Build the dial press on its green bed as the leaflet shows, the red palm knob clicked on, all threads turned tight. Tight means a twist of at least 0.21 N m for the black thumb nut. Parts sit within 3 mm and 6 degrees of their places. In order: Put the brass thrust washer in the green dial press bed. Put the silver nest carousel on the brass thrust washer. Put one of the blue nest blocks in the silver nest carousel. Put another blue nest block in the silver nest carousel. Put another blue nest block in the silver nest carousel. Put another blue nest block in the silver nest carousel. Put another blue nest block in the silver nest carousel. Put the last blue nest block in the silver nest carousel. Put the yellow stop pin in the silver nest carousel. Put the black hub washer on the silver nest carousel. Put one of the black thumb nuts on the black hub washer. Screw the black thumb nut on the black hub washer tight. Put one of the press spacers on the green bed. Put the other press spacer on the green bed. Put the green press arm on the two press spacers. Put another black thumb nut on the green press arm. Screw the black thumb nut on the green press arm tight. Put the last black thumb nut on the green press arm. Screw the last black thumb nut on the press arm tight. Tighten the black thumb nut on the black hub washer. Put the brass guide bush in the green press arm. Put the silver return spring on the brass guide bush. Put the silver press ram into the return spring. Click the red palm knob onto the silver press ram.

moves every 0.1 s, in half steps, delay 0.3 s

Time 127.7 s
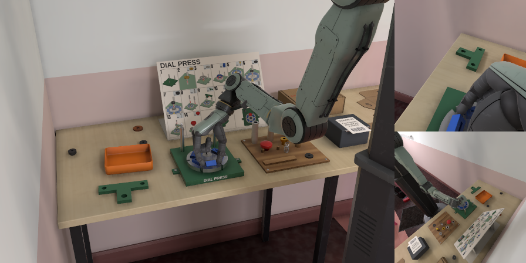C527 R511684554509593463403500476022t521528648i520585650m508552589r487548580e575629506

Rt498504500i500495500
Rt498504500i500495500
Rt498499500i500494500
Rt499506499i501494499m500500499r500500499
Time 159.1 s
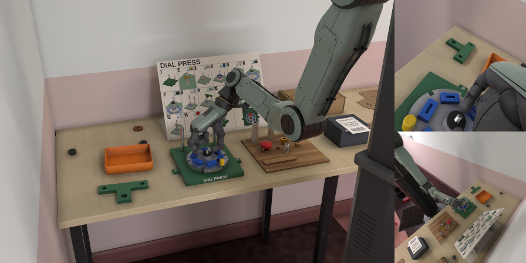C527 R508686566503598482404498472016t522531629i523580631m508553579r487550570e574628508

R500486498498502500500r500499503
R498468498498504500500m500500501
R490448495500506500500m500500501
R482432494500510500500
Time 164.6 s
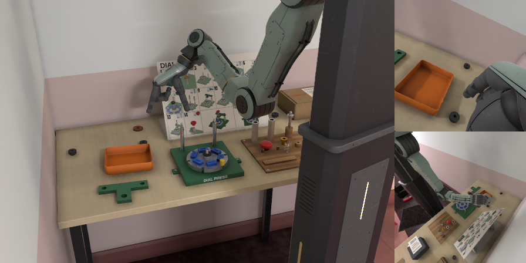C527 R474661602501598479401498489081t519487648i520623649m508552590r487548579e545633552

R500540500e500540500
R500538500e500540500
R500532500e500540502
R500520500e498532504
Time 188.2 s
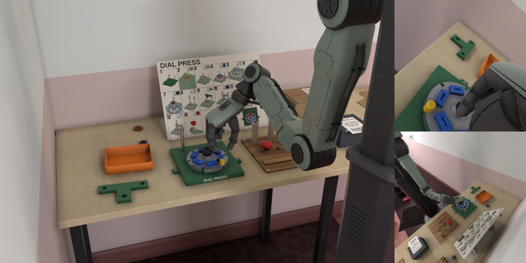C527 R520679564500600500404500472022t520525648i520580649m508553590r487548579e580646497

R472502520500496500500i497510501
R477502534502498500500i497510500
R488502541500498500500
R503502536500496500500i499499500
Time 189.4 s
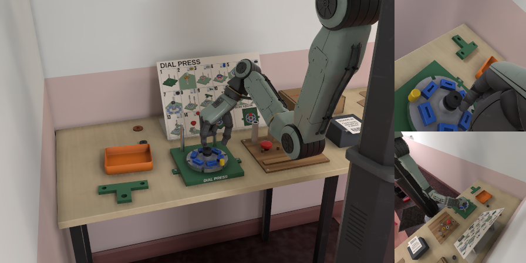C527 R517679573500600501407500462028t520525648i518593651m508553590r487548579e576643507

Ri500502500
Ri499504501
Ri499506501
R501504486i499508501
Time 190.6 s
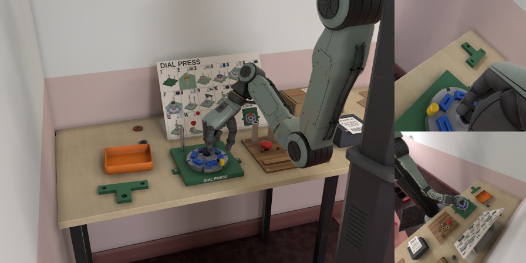C527 R518679563500600500408500460024t520525648i520585650m508553590r487548579e578645500

R485502529i499498500
R497502530i500495500
R510500527i501493500
R521500518i501494499
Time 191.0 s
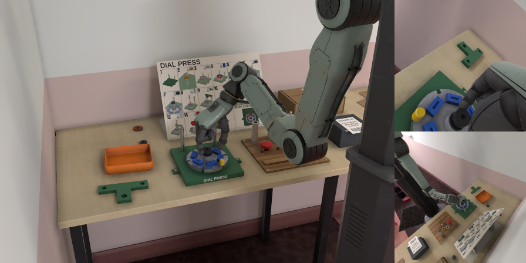C527 R512680566500600500408500460029t520525648i518594651m508553590r487548579e576644504

R528500506
R522498504i501494499
R508496505
R484496495i501495500
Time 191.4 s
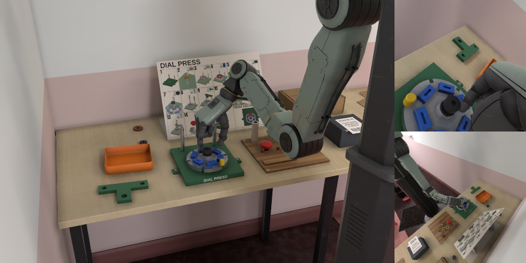C527 R513680572500600500408500460027t520525648i519591651m508553589r487548579e575643509

R462498477
R461502460i499500500
R478508452
R493508461i500502500
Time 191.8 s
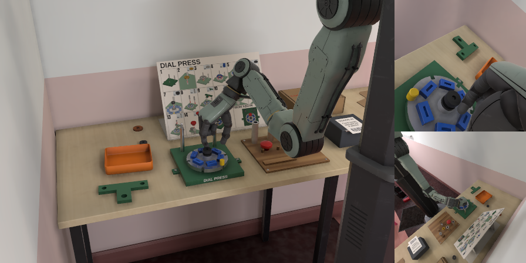C527 R514679573500600500408500460025t520525648i520586650m508553589r487548579e575642509

R502504482
Ri500501500
hold
hold
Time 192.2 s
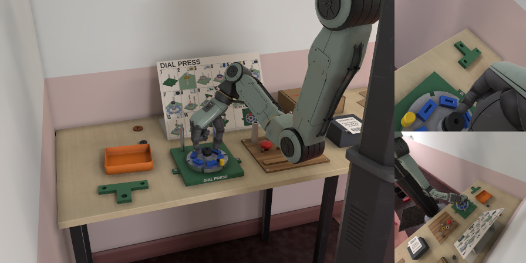C527 R509680565500600500408501460025t520525648i520586650m508553590r487548579e575644504

R508500501
R520498506
R521498516
R510502525
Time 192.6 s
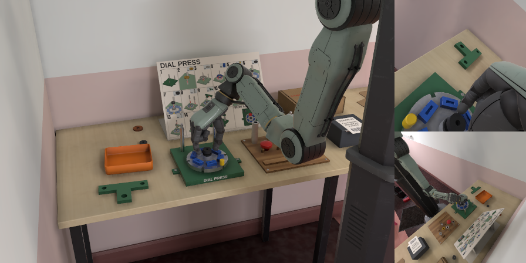C527 R509680565500600500408500460025t520525648i520586650m508553590r487548579e575644504

R507502529
R514502527i500494500
R524502518i500493500
R530500505i501492499
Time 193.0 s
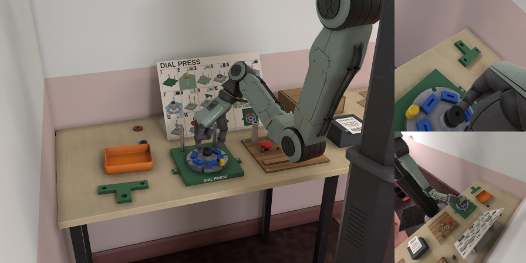C527 R511679568500600500408500460027t520525648i519591650m508553590r487548579e575643506

R531500491i501492499
R530502477i501492499
R523504464
R512504459
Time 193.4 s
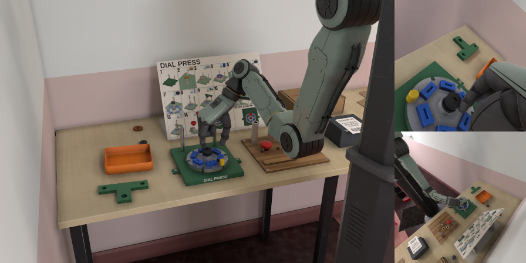C527 R515679573500600500408500460027t520525648i519590651m508553589r487548579e575643509

R499504462i500504500
R487504469i499506501
R478504478i499507501
R473500492i498508501
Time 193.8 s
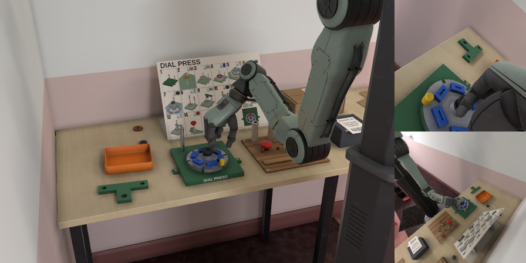C527 R520679567500600500408500461021t520525648i520579649m508553589r487548579e578644503

R464500503i498509501
R451500512i498509501
R459502514i497507501
R484502505i499501500
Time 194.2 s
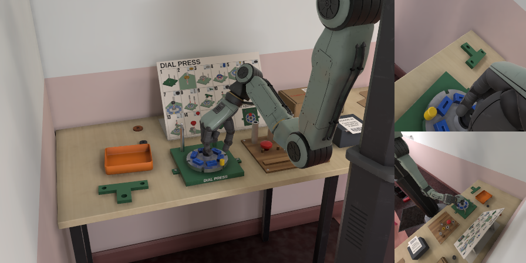C527 R516680563500600500408500460022t520525648i521581649m508553590r487548579e578645500

Ri500498500
Ri501496499
hold
hold
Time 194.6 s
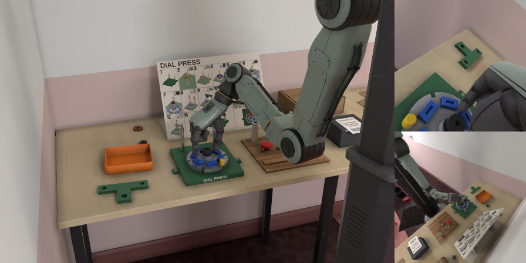C527 R508680565501600500408500460027t520525648i519590651m508553590r487548579e575644504

Ri500499500
Rt500503500i500496500
hold
Rt500503500i500496500
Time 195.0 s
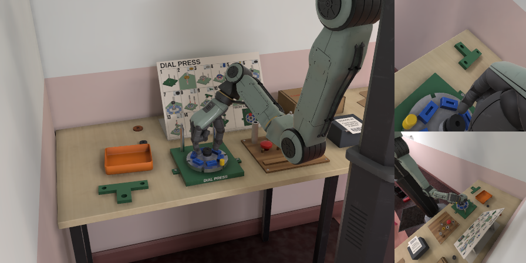C527 R509680565500600500408500460025t520525648i520587650m508553590r487548579e575644504

Rt500503500i500496500
Ri500496500
Rt499503500i500496500
Rt499503500i500496500
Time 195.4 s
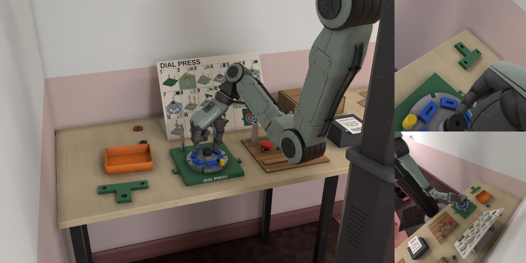C527 R509680565500600500408500460021t520528648i520583650m508553590r487548579e575644504

Rt500503500i501496500
Rt500503500i500499500
Rt500503500i500501500
Rt500503501
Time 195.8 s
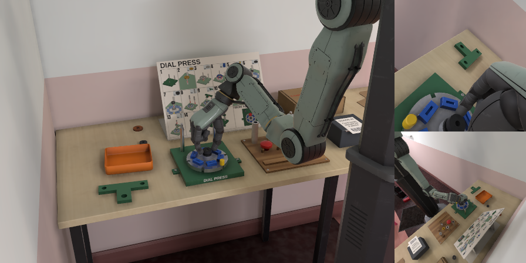C527 R509680565500600500408500460016t519531648i520579650m508553590r487548579e575644504

Rt500500501
Rt501511497i502486497m500500498r500500499
Rt503524491i504474491m500499496r500500496
Rt504533487i506466486
R502500498500504500500m500500496r500500496
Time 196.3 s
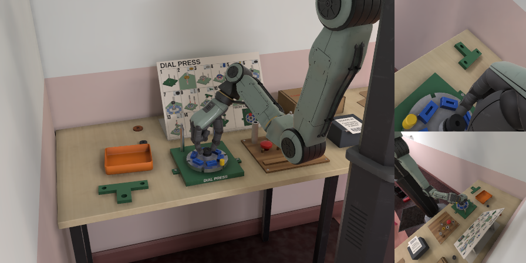C527 R509680565500600500408500460013t519534649i521579650m508553590r487548579e575644504

R502500498500526500500t504533488m500500496r500500497
R502500498500546500500m500500496r500500497
R502500498500552500500t504533487m500500496r500501497
R500500498502554500500m500500496r500501497
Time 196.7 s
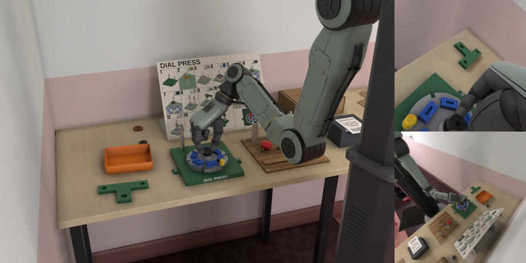C527 R509680565500600500408500461009t519536648i521576649m508552586r487548575e575644504

R500500498502554500500
R502500498502554502500m500500497r500501497
R502500500502554502500
R500500500502554500500t507533487m500501498
